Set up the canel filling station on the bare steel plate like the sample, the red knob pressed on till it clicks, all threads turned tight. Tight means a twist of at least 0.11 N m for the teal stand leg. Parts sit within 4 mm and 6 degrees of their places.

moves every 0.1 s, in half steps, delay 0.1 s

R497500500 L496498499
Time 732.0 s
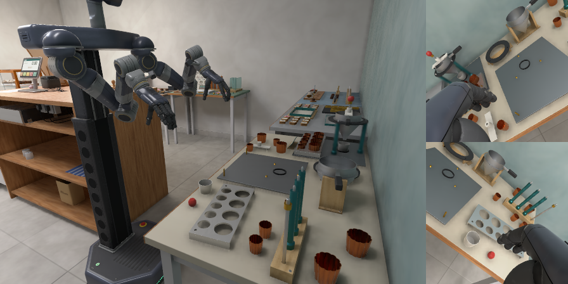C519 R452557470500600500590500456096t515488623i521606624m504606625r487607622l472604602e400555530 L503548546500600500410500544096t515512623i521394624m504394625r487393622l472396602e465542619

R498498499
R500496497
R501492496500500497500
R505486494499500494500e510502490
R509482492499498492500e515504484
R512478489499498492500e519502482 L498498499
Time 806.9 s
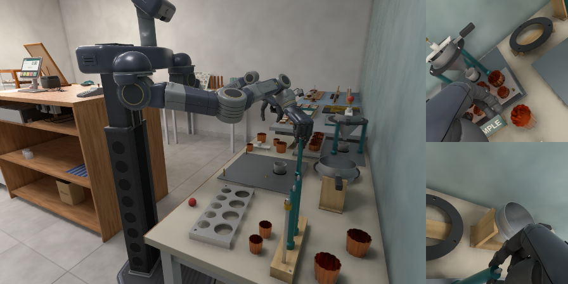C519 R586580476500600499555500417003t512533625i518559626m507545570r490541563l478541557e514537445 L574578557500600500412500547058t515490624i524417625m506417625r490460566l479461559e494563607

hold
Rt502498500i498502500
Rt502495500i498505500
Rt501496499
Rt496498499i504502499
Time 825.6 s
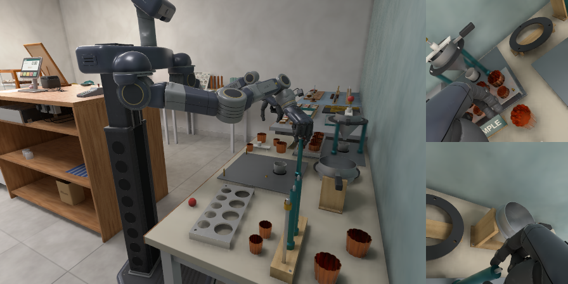C519 R586580477500600500555500417012t517528624i517564627m506545570r490541562l479541556e514537445 L574579557500600500412500547058t515490624i524417625m506417625r490460566l479461559e494563607

Ri499500499m500500502r500499503
Rt498495500i499506500m500500502r500500502l500500502
Rr500500502l500500501
Rt500496500i500504500
hold
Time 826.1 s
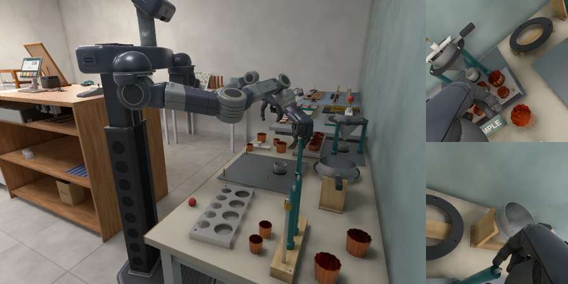C519 R586580476500600500555500417016t515525624i515569626m507544574r490540565l478539559e514537445 L574578557500600500412500547058t515490624i524417625m506417625r490460566l479461559e494563607

Rm500499500
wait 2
R497480497 L501498511
R497460497e504472501 L504498527
R497436495 L508498545
R491424485t500498500i500502500 L509498556
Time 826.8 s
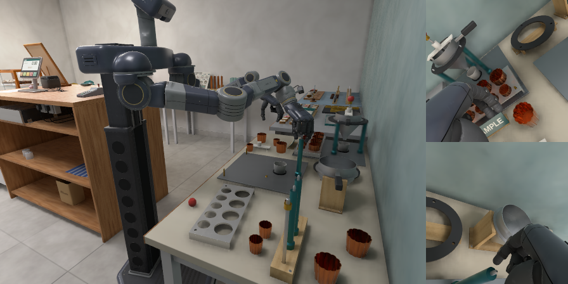C519 R586576476500600500555500417018t515524624i515569625m507543574r490540566l478539559e514535444 L575578560500600500412500547058t515490624i524417625m506417625r490460566l479461559e493563608

R479442452502498501500 L511496560
R468470415 L510496557502500501500
R463490396500498500500e479516398 L509498543
R462498395500496500500e472514401 L504498527
R461500399e463512403 L502498514
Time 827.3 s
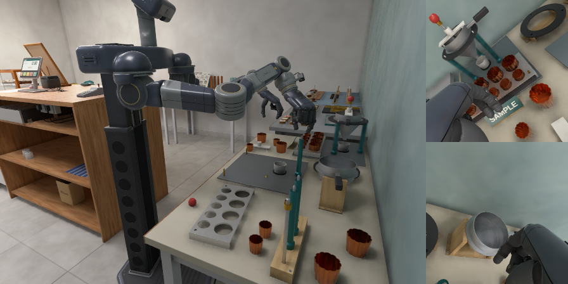C519 R580564461500600500557500418020t515522624i515571626m507543574r490540566l478539559e512532428 L579578575499600500412499547058t515490624i524417625m506417625r490460566l479461559e491561610

R461500399500498500500
R461500399500498500500 L497498500
R462500397502496501500
R462500397e442510425
R462500397499498502500
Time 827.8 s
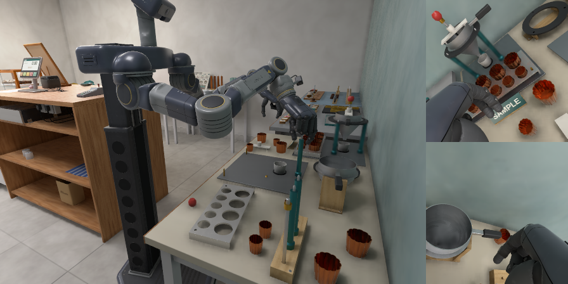C519 R570564433500600501559500419020t515522624i515571626m507543574r490540566l478539559e499537403 L579578577500600500412500547058t515490624i524417625m506417625r490460566l479461559e491561610

R464500399
R462500397500498500500
R462500397500496500500e429508448
R462500400500496500500e431502455
R464500407e436506464
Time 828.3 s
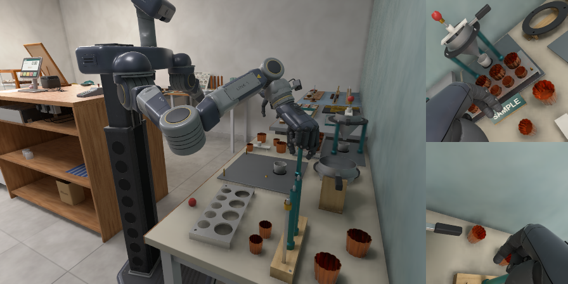C519 R560565405500600500561500421020t515522624i515571626m507543574r490540566l478539559e480540386 L579578577500600500412499547058t515490624i524417625m506417625r490460566l479461559e491561610

R468500418500498500500e444508473
R475500439
R484500459
R491498480
hold
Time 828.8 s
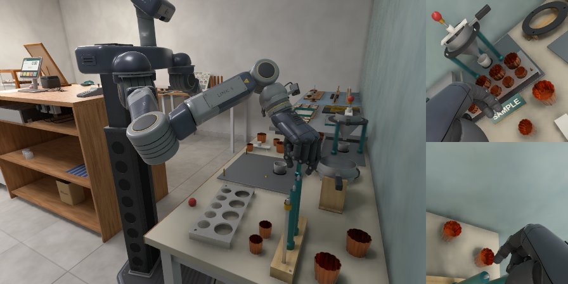C519 R552565386500600500563501422020t515522624i515571626m507543574r490540566l478539559e467541380 L579578577500600500412499547058t515490624i524417625m506417625r490460566l479461559e491561610

hold
hold
hold
L497498500
R499500502
hold
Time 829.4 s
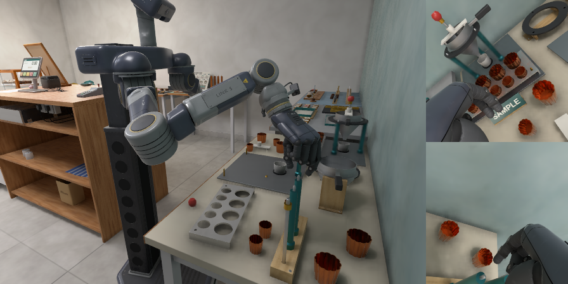C519 R552565385500600500562500422020t515522624i515571626m507543574r490540566l478539559e466541379 L579578577500600500412499547058t515490624i524417625m506417625r490460566l479461559e491561610

R499500502
hold
hold
R497510500
R497524500
R497532500
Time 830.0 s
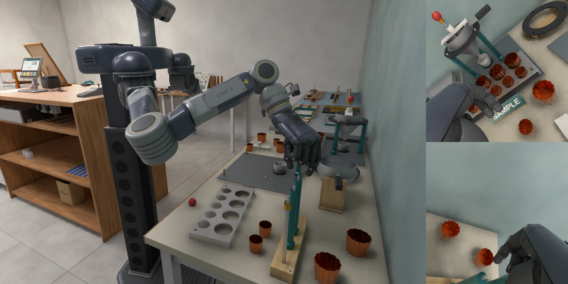C519 R552566385500600500562500422020t515522624i515571626m507543574r490540566l478539559e466542380 L579578577500600500412499547058t515490624i524417625m506417625r490460566l479461559e491561610

R497536500t500504500i500495500
R497532500t500505500
R497526500t500505500i500494500e490512500
R497512500t500504500i500494500e494502498
Rt500504500i500494500
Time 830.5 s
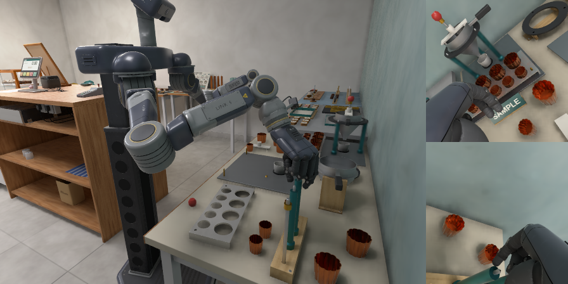C519 R552574385500600500562500422014t515526624i515567626m507543574r490540566l478539559e464547380 L579578577500600500412499547058t515490624i524417625m506417625r490460566l479461559e491561610

Rt500504500i501494500
Rt500504500i501494500
Rt500501500i500497500
Rt501510497i502489496m500500499r500500499l500500499
Rt502521493i504479491m500500497r500500497l501500498
